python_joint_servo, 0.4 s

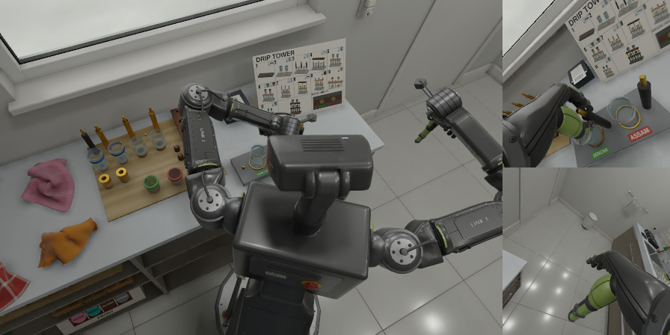R joints 113 61 -98 106 -113 103 -88, 489 -373 1134, -1 1 -100, 58 -82 -1, 96, tips 15 -12 123, 21 106 124, 4 106 125, -13 107 122, -28 104 102. L joints 98 29 -110 114 57 -94 128, 477 133 965, 4 -1 -100, -77 -64 -3, 14, tips 14 -30 124, 24 -60 126, 6 -59 125, -10 -43 56, -22 -42 51. Torso joints 456. Base. Camera -262 68 1941, 51 10 -85, 23 -97 3
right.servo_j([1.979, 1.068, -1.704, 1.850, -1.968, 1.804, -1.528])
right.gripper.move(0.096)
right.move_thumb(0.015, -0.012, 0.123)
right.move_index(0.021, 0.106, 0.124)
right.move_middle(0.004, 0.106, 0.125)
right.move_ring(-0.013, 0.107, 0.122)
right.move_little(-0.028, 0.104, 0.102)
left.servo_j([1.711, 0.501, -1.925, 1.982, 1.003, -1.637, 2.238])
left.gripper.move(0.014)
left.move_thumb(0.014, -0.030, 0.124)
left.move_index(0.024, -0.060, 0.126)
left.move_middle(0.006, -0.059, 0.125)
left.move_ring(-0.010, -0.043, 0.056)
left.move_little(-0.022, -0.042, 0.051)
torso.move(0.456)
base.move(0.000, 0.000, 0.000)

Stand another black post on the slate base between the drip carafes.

left.servo_j([1.706, 0.501, -1.928, 1.985, 0.996, -1.635, 2.243])
left.gripper.move(0.000)
left.move_thumb(0.015, -0.047, 0.120)
left.move_index(0.022, -0.050, 0.123)
left.move_middle(0.006, -0.052, 0.122)
left.move_little(-0.021, -0.042, 0.051)
